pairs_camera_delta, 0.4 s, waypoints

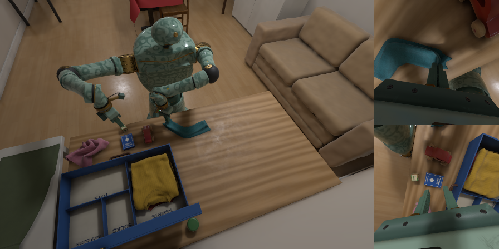R -339 -11 835, 13 53 84, 73 52 -44, 33. L -122 -30 1054, 14 62 77, -83 -36 44, 3. Base. Camera 1677, 4 -54 -84

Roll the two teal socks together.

R: position x=+0 y=+0 z=+0 | L: position x=-8 y=+2 z=+16 rotation rx=+0.0 ry=-0.1 rz=+0.1 grip=+2 | base forward=+0 left=+0 turn_left=+0.0
